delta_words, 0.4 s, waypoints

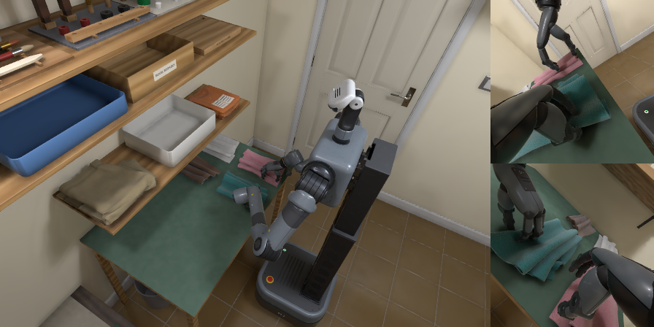R 229 1297 1182, 0 100 1, -95 0 33, 60, tips 16 8 123, 27 85 125, 6 85 124, -16 85 121. L 110 1345 1032, 2 100 4, -33 5 -94, 26, tips 17 -30 124, 25 -68 126, 6 -75 125, -14 -62 121. Base. Camera 1365, 5 71 70, 100 -7 0

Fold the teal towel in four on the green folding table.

R left 1 open 1t500500500i500500500m500501500r500500500 L left 1 down 3 near 3 tipnear 1 close 11t500491499i499504500m500501500r501509500 B500500500
